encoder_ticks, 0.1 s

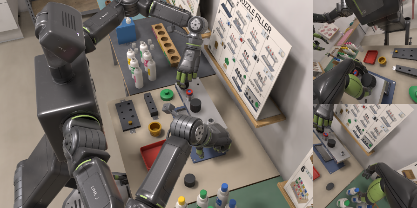R joints 143 82 -119 126 -85 72 -155, 391 -296 316, -1 0 -100, 94 34 -1, 45, tips 15 17 124, 24 77 125, 7 77 125, -10 40 66, -21 39 60. L joints 103 33 -106 81 139 -80 -87, 452 109 216, 0 1 -100, 61 79 1, 38, tips 15 -20 125, 24 -73 125, 7 -72 125, -10 -40 66, -21 -39 59. Torso joints 388. Base. Camera 126 -814 1151, 15 66 -74, 96 -27 -5
3675,2979,697,3481,1077,2862,287,45,15,17,124,24,77,125,7,77,125,-10,40,66,-21,39,60,3221,2426,843,2975,3628,1138,1058,38,15,-20,125,24,-73,125,7,-72,125,-10,-40,66,-21,-39,59,388,0,0,2048

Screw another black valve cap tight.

3674,2979,696,3480,1076,2861,287,45,15,17,124,24,77,125,7,77,125,-10,40,66,-21,39,60,3237,2461,825,3024,3630,1218,1150,31,15,-22,125,24,-69,125,7,-68,125,-10,-40,66,-21,-39,59,388,0,0,2048
